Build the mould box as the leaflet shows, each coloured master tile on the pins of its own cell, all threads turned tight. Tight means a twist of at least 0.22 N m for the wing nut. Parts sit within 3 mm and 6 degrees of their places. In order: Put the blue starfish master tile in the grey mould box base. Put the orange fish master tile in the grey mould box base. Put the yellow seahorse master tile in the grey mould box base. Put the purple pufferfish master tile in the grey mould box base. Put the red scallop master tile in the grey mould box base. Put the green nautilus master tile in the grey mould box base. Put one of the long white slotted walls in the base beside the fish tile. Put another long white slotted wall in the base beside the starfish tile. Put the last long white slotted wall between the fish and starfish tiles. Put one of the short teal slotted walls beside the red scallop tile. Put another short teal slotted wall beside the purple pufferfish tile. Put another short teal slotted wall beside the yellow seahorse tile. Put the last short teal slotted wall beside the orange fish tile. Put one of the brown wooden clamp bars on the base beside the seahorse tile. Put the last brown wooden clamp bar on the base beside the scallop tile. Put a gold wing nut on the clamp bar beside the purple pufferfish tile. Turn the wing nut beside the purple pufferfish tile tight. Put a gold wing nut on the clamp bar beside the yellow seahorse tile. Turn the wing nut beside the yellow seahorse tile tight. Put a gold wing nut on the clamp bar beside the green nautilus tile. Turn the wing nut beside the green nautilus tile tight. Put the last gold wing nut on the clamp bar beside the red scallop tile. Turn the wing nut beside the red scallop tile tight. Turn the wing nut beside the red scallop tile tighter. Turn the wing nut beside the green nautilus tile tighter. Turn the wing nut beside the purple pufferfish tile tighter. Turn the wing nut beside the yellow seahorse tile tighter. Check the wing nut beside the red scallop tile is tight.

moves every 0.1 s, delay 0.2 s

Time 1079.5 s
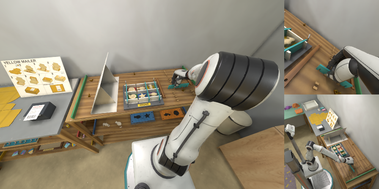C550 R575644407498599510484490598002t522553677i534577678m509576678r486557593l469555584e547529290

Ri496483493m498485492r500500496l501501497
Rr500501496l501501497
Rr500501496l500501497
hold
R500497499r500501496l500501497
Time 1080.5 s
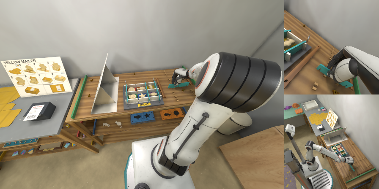C550 R575640406498599510484490598000t521556676i534577678m508577677r486559581l469559573e546529288

R478473496499511500500
R475478495499513500500
R476486496500512500500
R478494496500511500500
R480499496500510500500
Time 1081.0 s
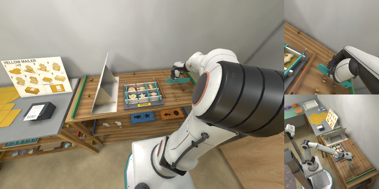C550 R567625405499600510499490600000t521556676i534577678m508577677r486560580l469559572e539527276

R482498497500509500500
R484498498500508500500
R485499498500508500500
R484500497500508500500
R481499496499509500500
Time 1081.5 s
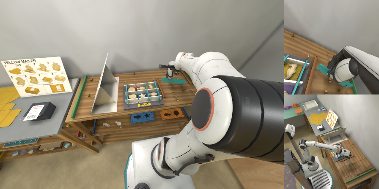C550 R556623403502599510517490598000t521556676i534577678m508577677r486560580l469559572e536526269

R479499496499511500500
R477499497500512500500
R474500496500513500500
R468500495499517500500
R458500494499522500500
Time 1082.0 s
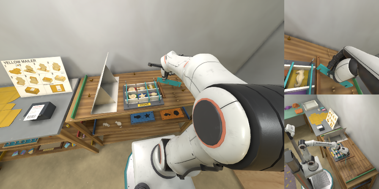C550 R546623402504600509536490593000t521556676i534577678m508577677r486560580l469559572e537526266

R450499493500526499500
R445500492500528499500
R445501492499529500500
R443502492498529501500
R443502492497529501500
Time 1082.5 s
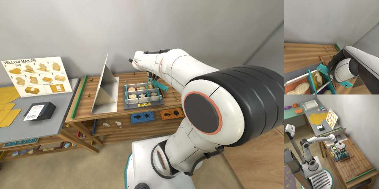C549 R523622398509599509572488569000t521556676i534577678m508577677r486560580l469559572e534527276

R451504492497526501500
R459505493498521501500i496482492r500501499
R471507494498515502500
R482509496498509502500
R492507498498505501500
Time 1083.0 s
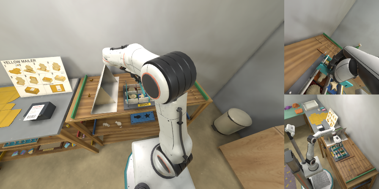C550 R495623394512599504596487525000t521556676i534577678m508577677r486561580l469559572e516534298

hold
R501500499
hold
hold
hold
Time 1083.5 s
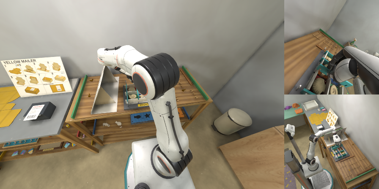C550 R490626393512599502598488516000t521556676i534576678m508577677r486561579l469559572e512537303

R502499499
R503499499
hold
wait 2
R501504500500501501500
R502510500500501502500
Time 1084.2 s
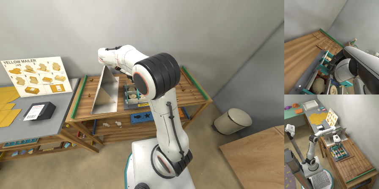C550 R491626393511599501598488516000t521556676i534576678m508577677r486561579l469559572e512537302

R502514500
R501515500
R500513499
R501509499
R501504499
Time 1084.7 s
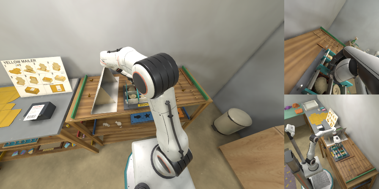C550 R491631393510599501598490515000t521556676i534576678m508577677r486561579l469559572e511537304

R501501499
hold
hold
R502498498502500501500
R502499497504501501500
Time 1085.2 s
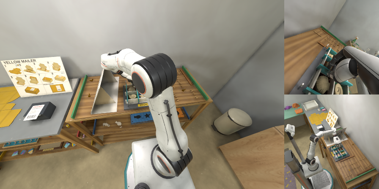C550 R491635393510599501598490515000t521556676i534576678m508577677r486561579l469559572e511538304

R501500497
R501502497502500500500
R501503498
R501504499
Rt506534486i495481492
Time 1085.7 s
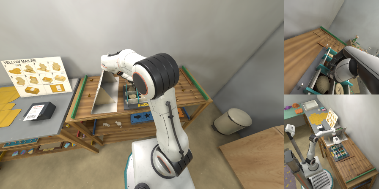C550 R491635392509599506598490514000t521556676i534576678m508577677r486561579l469559572e512537303

hold
hold
R501501500498500500500
R501504501497500500500
R501505502497500500500
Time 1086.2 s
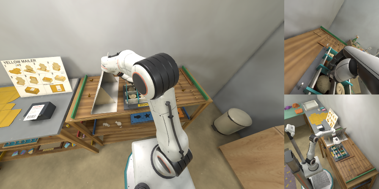C550 R491637392509599506598490514000t521556676i533576678m508577677r486561579l469559572e511537303

R501503501497500500500
R501502500
hold
hold
R501501499t503517494i498490496m500492496
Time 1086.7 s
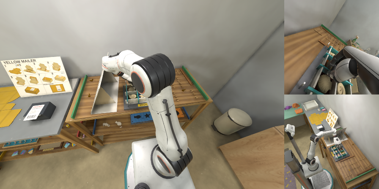C550 R491639393509600501598491515000t521556676i533576678m508577677r486561579l469559572e510539306

Rt499500500i500499500m500499500
Rt500499500i500501500m500501500
Rt500499500i500502500m500502500
Rt500499500i500502500m500502500
Rt500498500i500503500m500503500
Rt501493500i500508500m500507500r500498505l501498504
Rt501492500i500509500m500505500l500498505
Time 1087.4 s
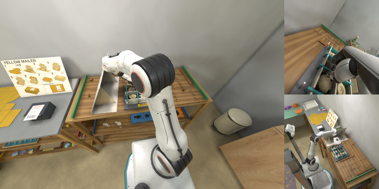C550 R491639393509600501598491515005t521553677i533579678m508580678r486561579l469559572e510539306

Rt501492500i501505500m500503500r500496506l501498508
Rt500494500i501500500r500498507
Rm501501500r500499506l500500504
Rr500501505l500500502
Rt499496501r500500503l501499503
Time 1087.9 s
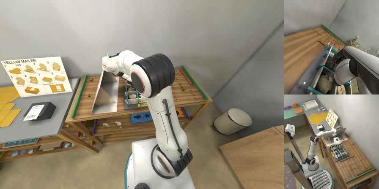C550 R491639393509600501598491515018t522547676i534587678m508586678r486557588l469556580e510539306

Rr500500503l501500502
Rl501499502
R501495499t499488501i500508500m500507500
R501487499t499486501m500508500
R504477502t500492501
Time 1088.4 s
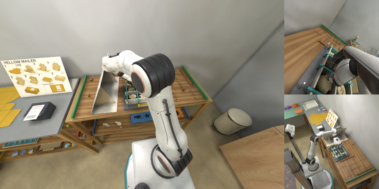C550 R491639393509600501598491515020t522545676i534586678m509587678r486557594l470556585e510539306

R510469505t500501500
R521468512500500501500t501505500
R534475521
R544485528500499502500t500502500
R550494532500499502500
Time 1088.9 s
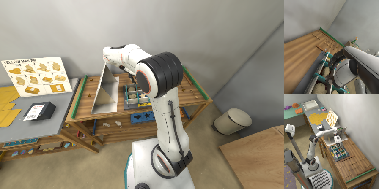C550 R497626397508600501599491515035t521537677i534594678m509594678r486557594l470555585e514536303

R552498533500500502500
R553499534500500502500
R552501534501499502500
R551503532501499502500
R543511527501500502500
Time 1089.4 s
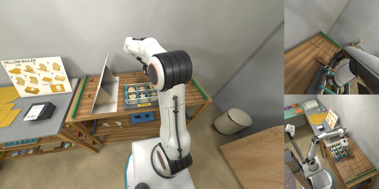C550 R523623415504600499599497516034t521538677i534594678m509594678r486557594l470555585e522537309

R533522521
R521531513
R511533506
R503530501501499500500
R500523499
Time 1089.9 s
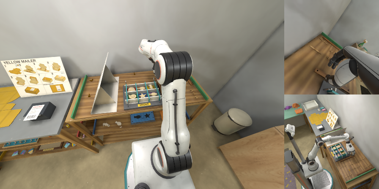C550 R541634427501600499599500516034t521539677i534594678m509594678r486557594l470555585e527542319

R500514499
R500505500
hold
hold
hold
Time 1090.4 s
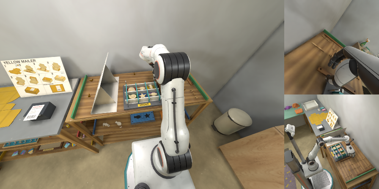C550 R542643428501600499599500517034t521539677i534594678m509594678r486557594l470555585e527544322

hold
R500499499
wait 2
R500499499
hold
R500500499
R501505499501501500500
R501510499
R501514499
R500514499500500499500
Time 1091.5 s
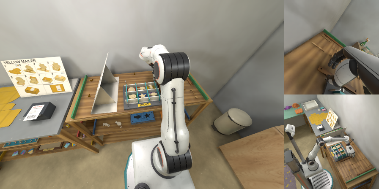C550 R542645428501600500599499516034t521539677i534594678m509594678r486557594l470555585e527544322

R500512499
R500509499
R501505499
hold
hold
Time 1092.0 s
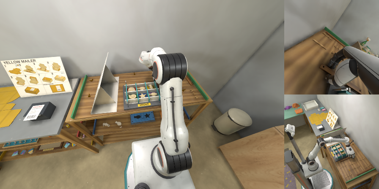C550 R542651428502600500599498516034t521539677i534594678m509594678r486557594l470555585e527546324

Rt500505500i500495500m500495500
hold
Rt500506500i500495500m500495500
R501501499t500506499i500495500m500495500
Rt500507499i500495500m500495500
Ri500495500m500495500
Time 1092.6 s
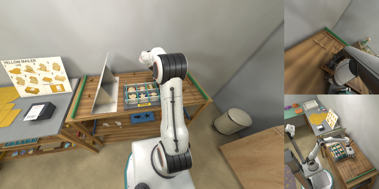C550 R541651428501600500599499516025t521542677i534588678m509589678r486557594l470555585e527546324

Rt501500500i500498500m500499500
Rt501513497i499494498m499494498r500500498l500500498
Rt503526491i498488495m499489494r500500496l501500496
Rt504536486i497484494m499484492r500500496
Rr500500496l501501496
Rt504535487i497483494m499484493r500500496l501501496
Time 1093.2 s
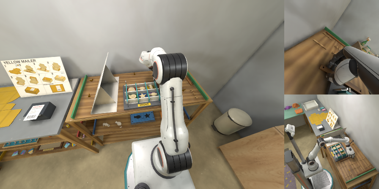C550 R542651428501600500599499516016t521546676i534583678m509584678r486557592l470555583e527546324

Rt504534487r500500496
Rr500501496l500501497
Rr500501496l500501497
R501496499
R501488499r499501497l500501497
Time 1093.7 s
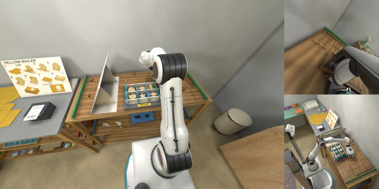C550 R542651428501600500599499516015t521547676i534583678m510584678r486557585l470557577e527546324

R500477499
R500467499r499502498l500501498
R499460497
R497456494
R491459485r500502499l500501500
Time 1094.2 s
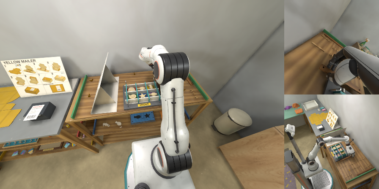C550 R542642428502600500599498516015t521547676i535583678m510584678r486558581l469558573e527544321

R484468473
R479482466
R479494466
R484504473
R490509482
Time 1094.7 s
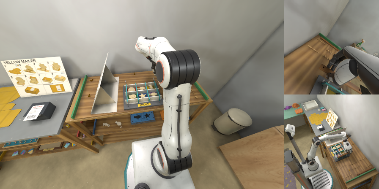C550 R535624417502600501599498516015t521547676i535583678m510584678r486561580l469560572e527536309

R495508490
R498504496
hold
hold
hold
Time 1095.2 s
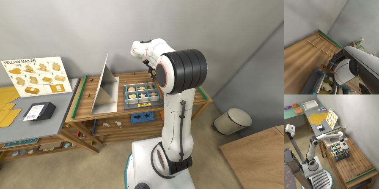C550 R530627409502600501599498516015t521547676i535583678m510584678r486561580l469560572e526534303

R502500500499502502500
R502501500498503503500
R503503500498502502500
R502503500498501501500
R502502499
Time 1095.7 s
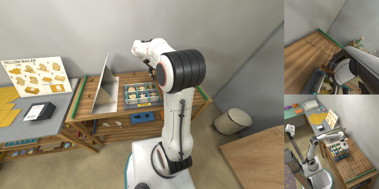C550 R530627409499600499599501514015t521547676i535583678m510584678r486561580l469560572e527534305

R501501499
hold
R500500500
R500500499
hold
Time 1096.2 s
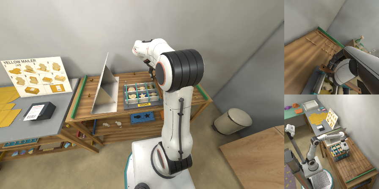C550 R531629409498600497599502513015t521547676i535583678m510584678r486561580l469560572e526535306

R500499498
R501500498
hold
R501501500
R501501500
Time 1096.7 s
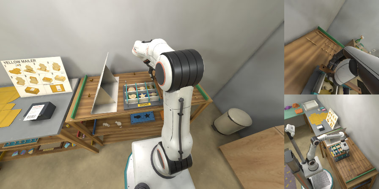C550 R530629409499600497599502513015t521547676i535583678m510584678r486561580l469560572e526535306

R501501499
hold
hold
R500499499
hold
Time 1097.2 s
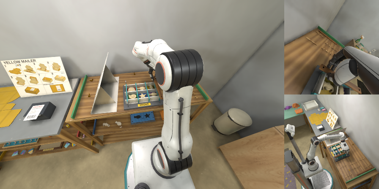C550 R530630409499600497599502513015t521547676i535583678m510584678r486561580l469560572e526535306

R501500499
R501505499
R501509499
R500509499
R500506499
R501503499
hold
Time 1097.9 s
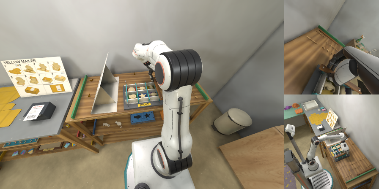C550 R530634409499600497599502513015t521547676i535583678m510584678r486561580l469560572e526536307

hold
R500499499
Rt504526491i497487495m499487494
Rt501509498i499496499m499496499
Rt500499500i500501500m500501500
Rt500499500i500501500m500501500
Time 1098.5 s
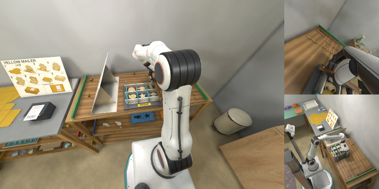C550 R530635409499600497599502513016t521546676i534583678m510584678r486561580l469560572e526536308

Rt500499500i500502500m500502500
Rt500499500i500502500m500502500
Rt500495500i500507500m500506500r500499502l500499502
Rt500494500i500507500m500506500r500498506l500500504
Rt501497500r500499504l500498505
Ri499502500r500498509l501497508
